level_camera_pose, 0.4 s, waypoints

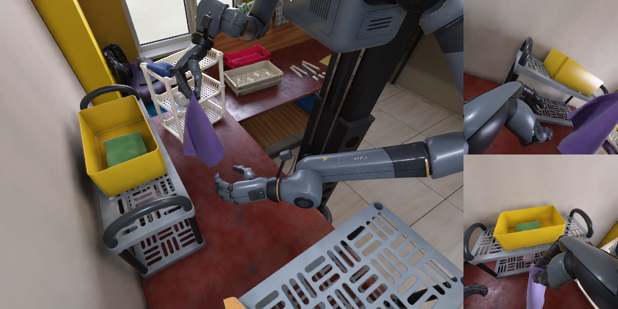R -123 380 566, 21 80 -56, -97 24 -1, 0, tips 16 37 124, 24 53 126, 6 51 124, -13 48 121. L -26 527 388, -49 38 79, 83 -7 55, 39, tips 17 -19 124, 26 -74 125, 6 -74 125, -15 -74 122. Base. Camera 743, -2 75 66, 100 3 0
R469595391521580444403524499000t500500500i500500500m500500500r500500500 L493632347451538579583493555039t500500500i500500500m500500500r500500500 B500500500

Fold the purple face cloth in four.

R469595391515572432405529509000t504522492i499485494m500494498r500501500 L494632347m500499500
